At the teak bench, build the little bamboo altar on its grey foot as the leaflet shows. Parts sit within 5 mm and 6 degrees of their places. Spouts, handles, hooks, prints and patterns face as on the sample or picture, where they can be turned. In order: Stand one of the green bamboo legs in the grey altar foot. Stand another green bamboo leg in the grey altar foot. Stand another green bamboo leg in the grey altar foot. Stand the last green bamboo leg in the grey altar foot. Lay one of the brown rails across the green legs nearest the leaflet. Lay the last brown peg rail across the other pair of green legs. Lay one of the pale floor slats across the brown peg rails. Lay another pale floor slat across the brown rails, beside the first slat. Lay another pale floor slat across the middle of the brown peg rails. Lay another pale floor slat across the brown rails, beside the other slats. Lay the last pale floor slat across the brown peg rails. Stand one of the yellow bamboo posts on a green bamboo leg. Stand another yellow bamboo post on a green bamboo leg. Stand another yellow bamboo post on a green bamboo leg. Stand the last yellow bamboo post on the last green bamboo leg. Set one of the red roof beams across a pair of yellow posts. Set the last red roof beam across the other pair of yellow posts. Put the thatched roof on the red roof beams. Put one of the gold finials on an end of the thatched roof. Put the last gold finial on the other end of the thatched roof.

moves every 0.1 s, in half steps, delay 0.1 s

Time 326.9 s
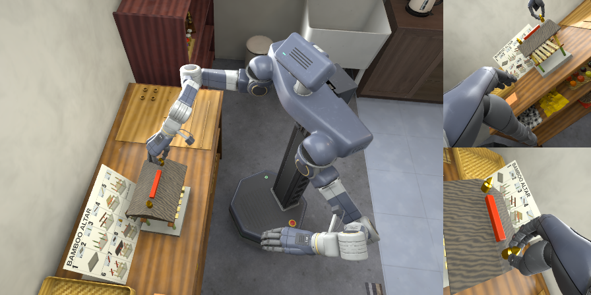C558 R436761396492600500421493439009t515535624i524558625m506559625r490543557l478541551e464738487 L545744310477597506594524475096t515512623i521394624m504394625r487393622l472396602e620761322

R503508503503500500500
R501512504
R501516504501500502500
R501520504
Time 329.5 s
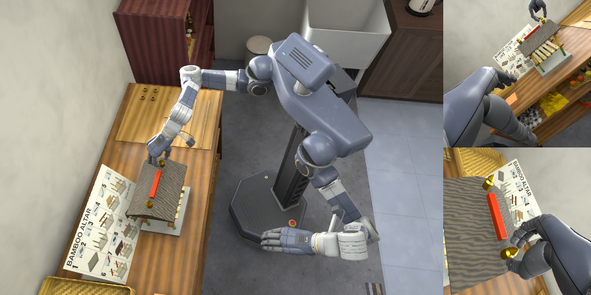C558 R436762396491600501421494439025t515527624i524567625m506567625r490541564l478540558e464738487 L545744310477597506594524475096t515512623i521394624m504394625r487393622l472396602e620761322

R514428525t500487500i500513500m500513500r500499501
R524432546t500479500i500521500m500520500
R535450570m500517500l500499501
R544468587t500489500e514492568
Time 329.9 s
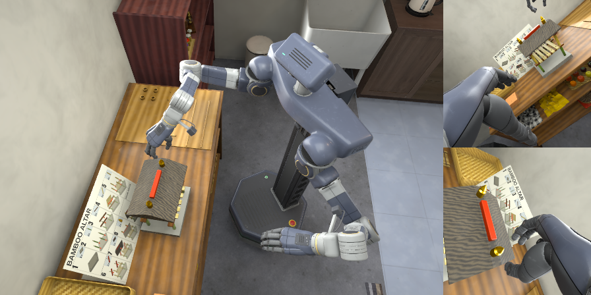C558 R439748401491600501421493439049t515515624i524579625m506579625r490540566l479540559e464731489 L545744310477597506594524475096t515512623i521394624m504394625r487393622l472396602e620761322

R546482592m500504500
R545490588
R535496568
R523498544
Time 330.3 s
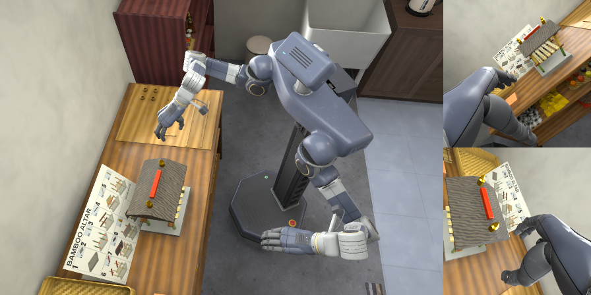C558 R449743419490600501421493439070t515504624i524589625m506589625r490540566l479539560e469731504 L545744310477597506594524475096t515512623i521394624m504394625r487393622l472396602e620761322

R513500521
hold
hold
hold
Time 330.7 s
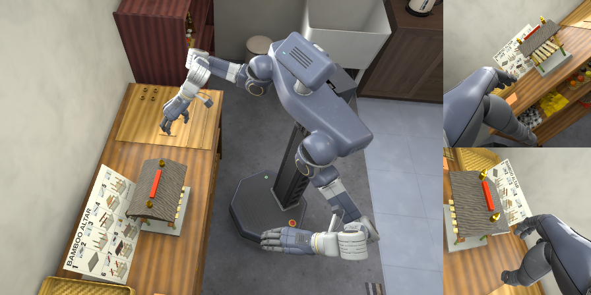C558 R452743424491600501421493439070t515504624i524589625m506589625r490540566l479539560e471732508 L545744310477597506594524475096t515512623i521394624m504394625r487393622l472396602e620761322

hold
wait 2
R503500500
hold
hold
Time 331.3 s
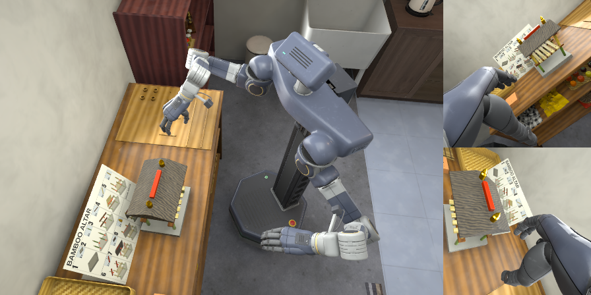C558 R452743424491600501421494439070t515504624i524589625m506589625r490540566l479539560e470732508 L545744310477597506594524475096t515512623i521394624m504394625r487393622l472396602e620761322

hold
hold
hold
hold
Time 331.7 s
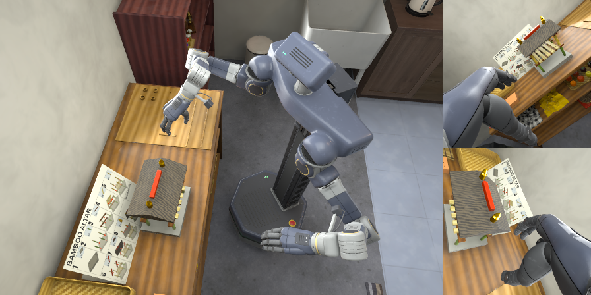C558 R452743424491600501421494439070t515504624i524589625m506589625r490540566l479539560e470732508 L545744310477597506594524475096t515512623i521394624m504394625r487393622l472396602e620761322

hold
hold
hold
hold
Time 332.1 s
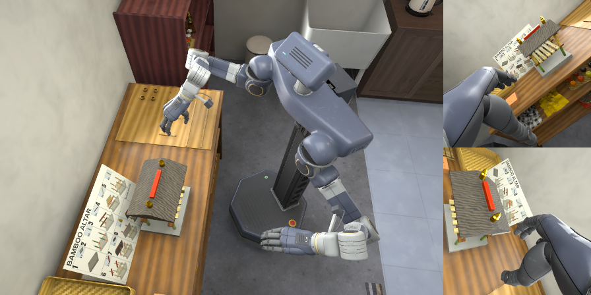C558 R452743424491600501421494439070t515504624i524589625m506589625r490540566l479539560e470732508 L545744310477597506594524475096t515512623i521394624m504394625r487393622l472396602e620761322

done
